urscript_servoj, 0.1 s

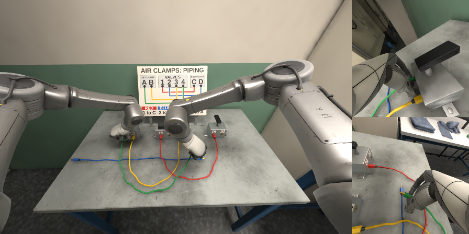R joints 95 36 -96 105 -87 92 30, 487 -86 88, 33 11 -94, -45 -85 -26, 0, tips 18 40 122, 20 62 122, 7 49 68, -11 46 60. L joints 89 50 -104 89 -105 91 -26, 611 286 35, 10 1 -99, 6 -100 0, 0, tips 18 -39 122, 19 -62 123, 7 -48 68, -11 -47 61. Torso joints 718. Base. Camera 141 -1 578, 78 -2 -63, -2 -100 0
servoj([1.6551, 0.6321, -1.6813, 1.8405, -1.5153, 1.6064, 0.5251]) # right
rq_move(255) # right
set_thumb([0.018, 0.040, 0.122]) # right
set_index([0.020, 0.062, 0.122]) # right
set_middle([0.007, 0.049, 0.068]) # right
set_ring([-0.011, 0.046, 0.060]) # right
servoj([1.5456, 0.8774, -1.8133, 1.5609, -1.8247, 1.5884, -0.4476]) # left
rq_move(255) # left
set_thumb([0.018, -0.039, 0.122]) # left
set_index([0.019, -0.062, 0.123]) # left
set_middle([0.007, -0.048, 0.068]) # left
set_ring([-0.011, -0.047, 0.061]) # left
set_torso([0.718])
set_base([0.000, 0.000, 0.0000])

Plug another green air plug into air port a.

servoj([1.6547, 0.6322, -1.6813, 1.8393, -1.5152, 1.6063, 0.5235]) # right
set_thumb([0.021, 0.064, 0.109]) # right
set_index([0.024, 0.039, 0.107]) # right
set_middle([0.007, 0.048, 0.069]) # right
set_ring([-0.011, 0.047, 0.060]) # right
servoj([1.5460, 0.8750, -1.8122, 1.5539, -1.8255, 1.5868, -0.4516]) # left
set_thumb([0.020, -0.067, 0.107]) # left
set_index([0.025, -0.036, 0.105]) # left
set_ring([-0.011, -0.046, 0.061]) # left
set_base([0.000, 0.000, -0.0002])
